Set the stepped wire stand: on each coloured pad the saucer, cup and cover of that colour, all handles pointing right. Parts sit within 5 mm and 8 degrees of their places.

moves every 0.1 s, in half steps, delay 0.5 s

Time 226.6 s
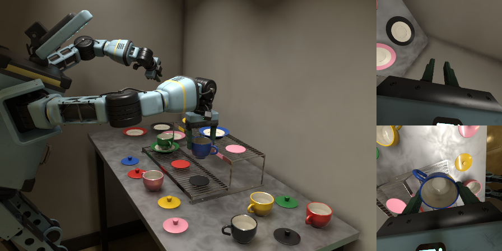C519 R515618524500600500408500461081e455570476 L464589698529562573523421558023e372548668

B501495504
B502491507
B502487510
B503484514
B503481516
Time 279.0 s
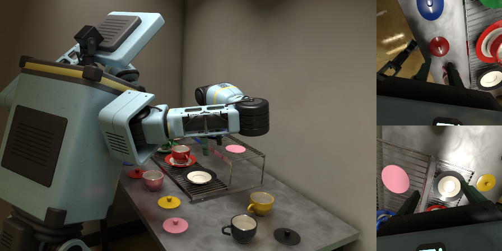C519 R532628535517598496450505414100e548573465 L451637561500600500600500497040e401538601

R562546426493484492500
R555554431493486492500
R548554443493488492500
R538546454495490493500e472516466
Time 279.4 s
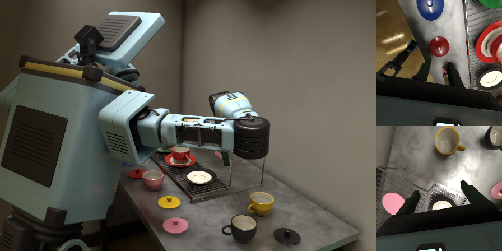C519 R548630517524597494463504407100e542581443 L451637561500600500600500497040e401538601

R526534468497494496500e482514478
R516520481499496497500
R507510490
hold
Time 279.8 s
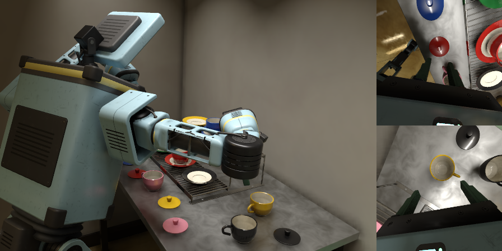C519 R560641502531595493474501404100e535586430 L451637561500600500600500497040e401538601

hold
hold
hold
R505510503
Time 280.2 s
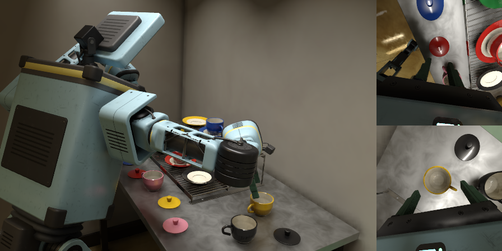C519 R564647497533594492477500403100e532588426 L451637561500600500600500497040e401538601

R511520505
R516536503
R521548503
R520550501
R516544499498500499460
R510530498498500499460
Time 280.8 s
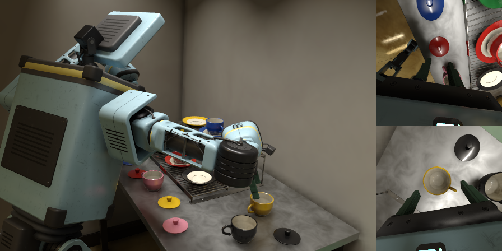C519 R565648497533594492477500403100e532588427 L451637561500600500600500497040e401538601

R505516498500500500460
R503506499502500501460
R503506499500500500490
R503506499500500500490
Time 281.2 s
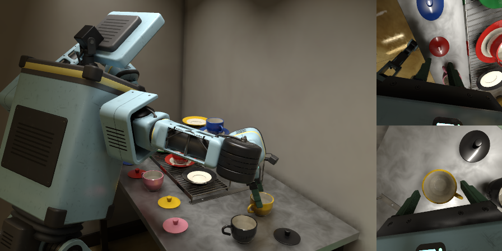C519 R569658498533594492477500403099e535587430 L451637561500600500600500497040e401538601

R503506499500500500490
hold
hold
hold
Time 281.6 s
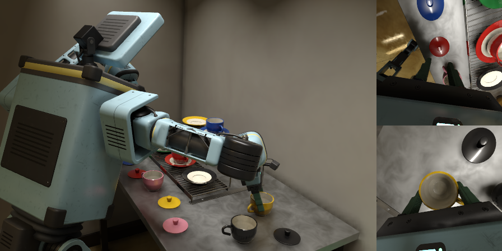C519 R570660498533594492477500403080e535587430 L451637561500600500600500497040e401538601

R503498499
R502486501499500502500
R497462510499496502500
R489442523499492502500
R481426540499488502500
R477418553499486502500
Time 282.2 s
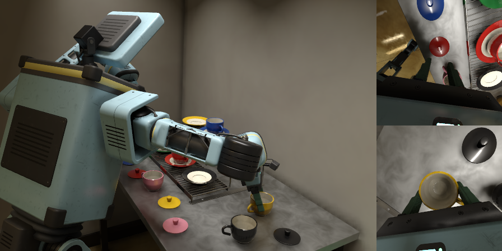C519 R570660498534594492477500403080e535587430 L451637561500600500600500497040e401538601

R475416561500482504500
R473414565500480504500
R470414566498480504500
R469418569498480504500 L500500500
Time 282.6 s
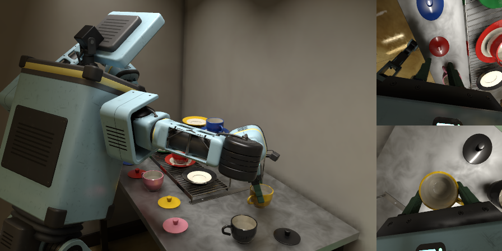C519 R568649502533594494483499402080e536586431 L451637561500600500600500497040e401538601

R468428576501478503500e527462564 Le499500502
R464438583501474503500
R461448590501472503500
R459462594500472504500
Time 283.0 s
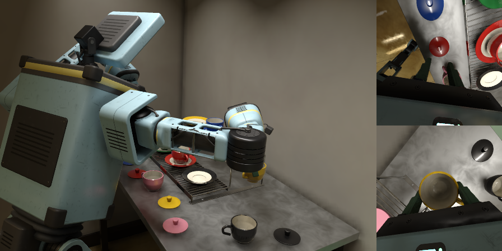C519 R562631516531595497497498400080e541582440 L451637561500600500600500497040e401538601

R458466597501470503500
R456466601501468503500e507462588
R457466599502470501500e500460587
R457466599502470501500e495466589
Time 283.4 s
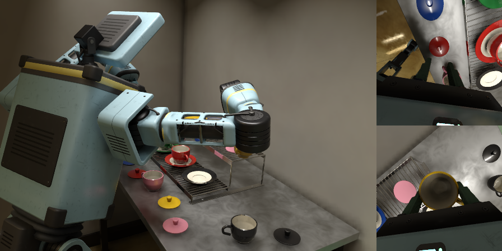C519 R554617534528596503516498401080e546574456 L451637561500600500600500497040e401538601

R457468599502468501500e490470584
R457468599502468501500e485474586
R457468599503470499500e481476582
R457476599503470499500e474478585
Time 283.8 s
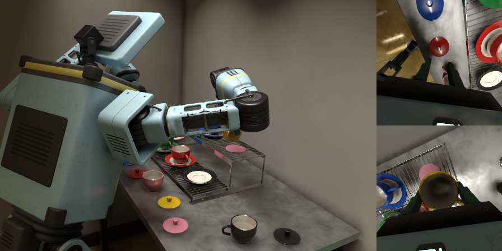C519 R544609555525596509538499408080e548565476 L451637561500600500600500497040e401538601

R454480600503468499500
R454488600504468497500
R456500601504470497500
R458510602504470497500
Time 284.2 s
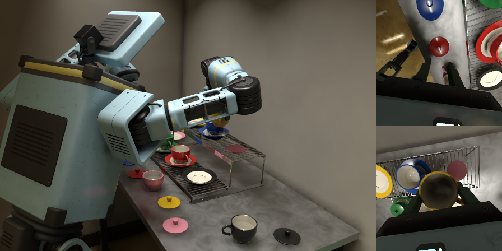C519 R535603577522596516559500419080e545559495 L451637561500600500600500497040e401538601

R457522599506470496500e460510574
R458530595506470496500e459514571
R464534585504472495500e459520562
R469534574504476495500
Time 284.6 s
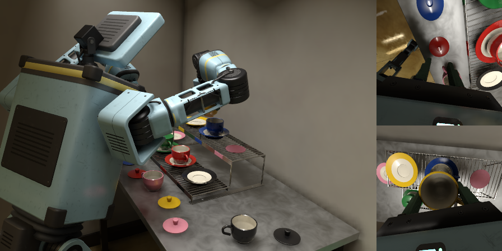C519 R524600599518596522577501436080e537558514 L451637561500600500600500497040e401538601

R478524554504484497500
R487518531501490498500
R496506513
R501500503
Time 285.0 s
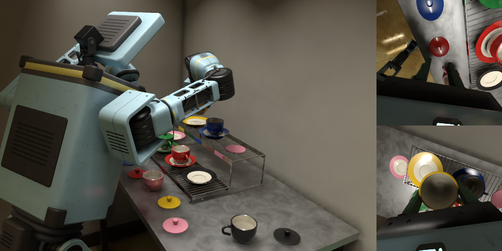C519 R515607620514595529589500454080e528561530 L451637561500600500600500497040e401538601

hold
hold
R502506505
R505512513
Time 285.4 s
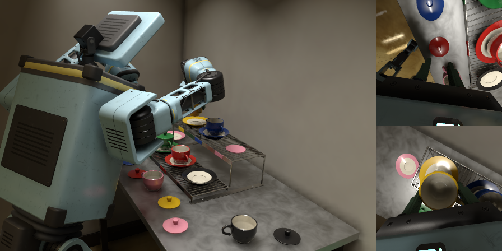C519 R511610628513594531593500463080e522564536 L451637561500600500600500497040e401538601

R507524521
R509532527
R508538524
R505536518
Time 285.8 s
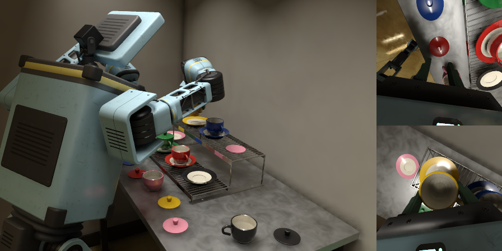C519 R512611629513594531593500462080e522565537 L451637561500600500600500497040e401538601

R505528509
R501520503
R500512500
R500508500502500501523
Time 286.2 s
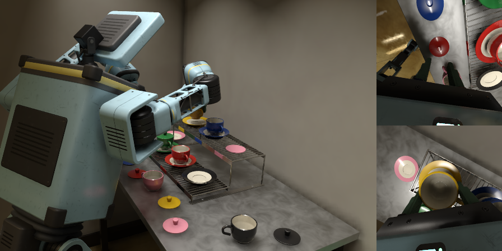C519 R513618634513594531593500462080e519569541 L451637561500600500600500497040e401538601

hold
hold
hold
hold
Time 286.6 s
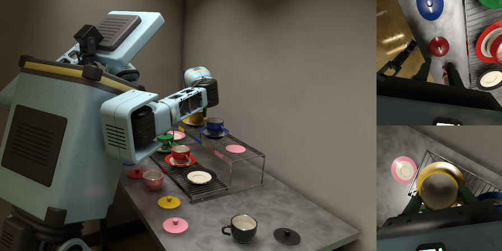C519 R514623635513594531593500462080e518572542 L451637561500600500600500497040e401538601

hold
R500490500 L499512502
R500478500 L498528504
R500462496498500499500 L498542504
R503448490497502501500e498468495 L498548504
R509444473496508503500e510464485 L498542504
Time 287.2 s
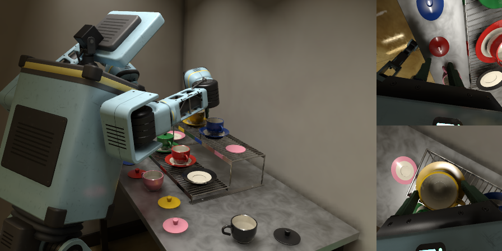C519 R514623635513594532593500462103e519572541 L451637561500600500600500497040e401538601

R516450452495514506497e525470472 L498530504
R526462428493522510500e542476454 L501516503
R533478409489528513500e553482437 L502506501
R536488398489530514500e557488428
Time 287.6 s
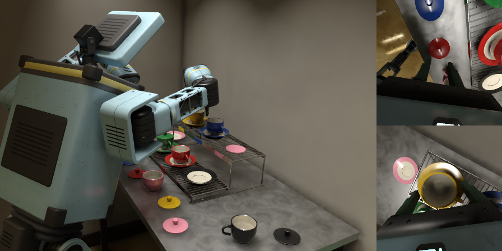C519 R514617634513594531593500462103e519568541 L451644562500600500600500497040e404543602

R536488393489532514500e554490426
R534488392487534514500e547492425
R534488392485534513500e542496427
R537490391483532512500e538500425
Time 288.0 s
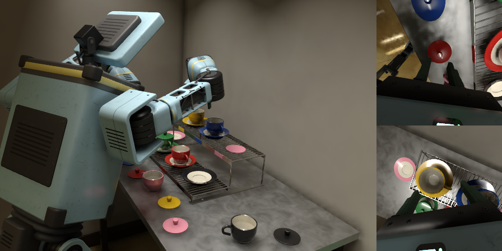C519 R518607622512596526587503451100e527563531 L451650563500600500600500497040e406545602

R538488394486532511500e532496424 L500500500e501500498
R534490403487530509500e525498430
R527494416488526507500e519502442
R519492442491518505500
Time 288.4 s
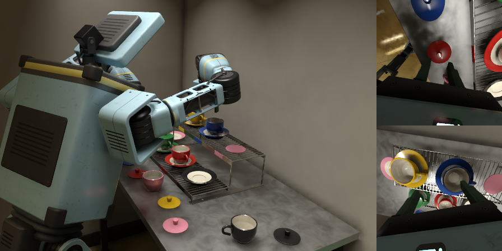C519 R526605599507599515572506431100e538561514 L451650563500600500600500497040e406545602

R511496463492512503500
R506500483
hold
hold
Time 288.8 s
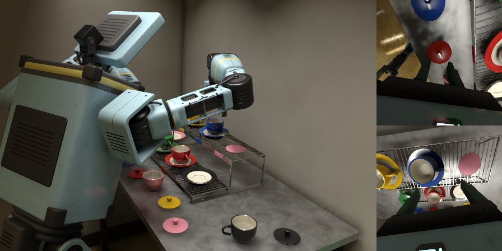C519 R534602577502600504554502416100e544561499 L451650562500600500600500497040e406545602

hold
hold
hold
L501500498
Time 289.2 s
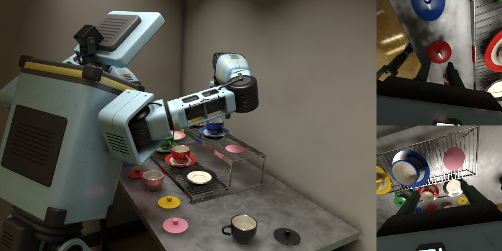C519 R536601571500600500547500412100e545561496 L451650563500600500600500497040e406545602

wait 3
L500506500
L499514502499502502500
L502526501
L502538501
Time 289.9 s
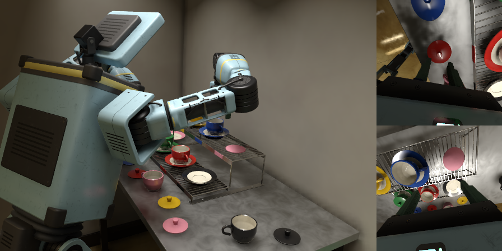C519 R536601571500600499547499412100e545561496 L451650562500600500600500497040e406545602

L500546500
L500546500e525524490
L500540500502500501500e523520489
L500532500502500501460
L500522500
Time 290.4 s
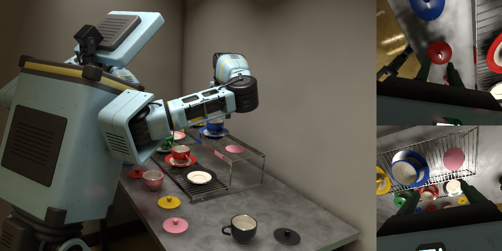C519 R536601571500600499547499412100e545561496 L451654562500600500600500496040e409549602

L500512500
hold
hold
hold
